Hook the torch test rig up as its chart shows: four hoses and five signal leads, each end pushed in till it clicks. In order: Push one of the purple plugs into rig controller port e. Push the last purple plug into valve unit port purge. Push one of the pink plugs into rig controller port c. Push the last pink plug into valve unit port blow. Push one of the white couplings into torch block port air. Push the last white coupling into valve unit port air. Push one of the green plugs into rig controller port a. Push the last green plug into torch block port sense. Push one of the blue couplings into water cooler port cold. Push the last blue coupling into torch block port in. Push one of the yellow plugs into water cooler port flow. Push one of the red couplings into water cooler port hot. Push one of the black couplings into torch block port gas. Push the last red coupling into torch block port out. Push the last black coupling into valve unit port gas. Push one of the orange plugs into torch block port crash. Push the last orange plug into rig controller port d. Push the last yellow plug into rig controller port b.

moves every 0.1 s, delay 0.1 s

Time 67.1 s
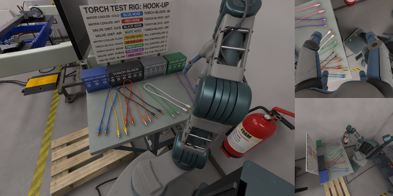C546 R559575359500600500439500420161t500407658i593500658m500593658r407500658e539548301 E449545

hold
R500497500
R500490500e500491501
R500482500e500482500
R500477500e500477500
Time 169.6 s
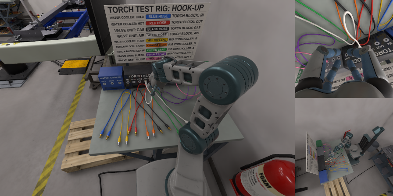C549 R515632399501586551462453580034t500474657i526500657m500526658r474500657e547547311 E494549

R532497467484533506500
R533499467485534504500
R533500468486535502500
R533501468487535500500
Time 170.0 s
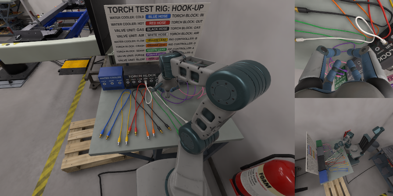C549 R530631384513595527509471595034t500474657i526500657m500526658r474500657e550547306 E494549

R533503468488535498500
R534504468488535496500
R534506468489535494500
R533507468490535492500
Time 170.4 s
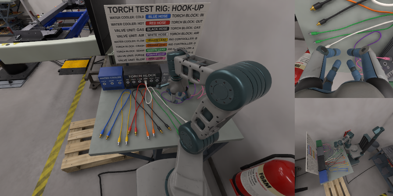C549 R544633370523597502555485583034t500474657i526500657m500526658r474500657e550547306 E494549

R533508468491535490500
R533510468491535488500e497501518
R533512468492534486500
R534513469492533484500
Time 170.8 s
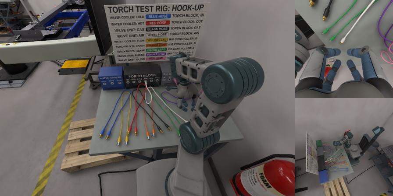C549 R559636357532592476586483548034t500474657i526500657m500526658r474500657e549547310 E494549

R532515470493531482500
R532519471494529481500
R531524471495524482500
R528528473496518486500
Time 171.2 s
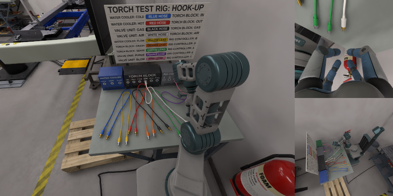C549 R573643344538580453592462510034t500474657i526500657m500526658r474500657e547548320 E494549

R519526481498509492500
R510521491500503497500
R503512497
hold
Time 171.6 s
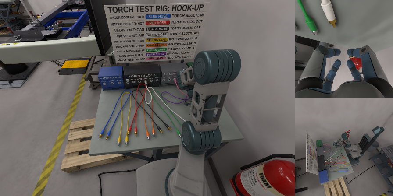C549 R580653337540574446588452499034t500474657i526500657m500526658r474500657e548551330 E494549

hold
hold
hold
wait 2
R492499506500498500500
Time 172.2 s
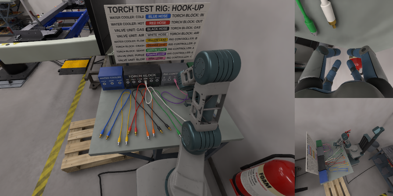C549 R580653337540574446588453499034t500474657i526500657m500526658r474500657e548551330 E494549

R483498513500495500500
R472498522500491500500
R466499525500489500500
R470501522500492500500
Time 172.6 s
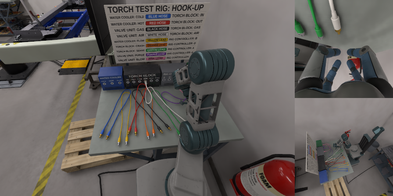C549 R574653342543574449588453506034t500474657i526500657m500526658r474500657e543551331 E494549

R479502516
R490501508
hold
R500500500
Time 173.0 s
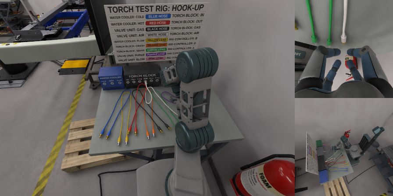C549 R564653349547574452587452512034t500474657i526500657m500526658r474500657e536553335 E494549

hold
hold
R500500500500499500500
hold
hold
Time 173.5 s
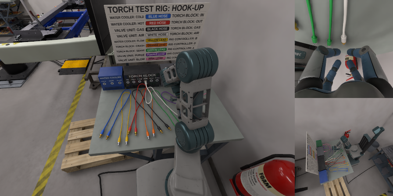C549 R564653349547574453587453512034t500474657i526500657m500526658r474500657e536553335 E494549

R498506503499500499500
R495512505497501498500
R493517506496501497500
R494518506497500497500
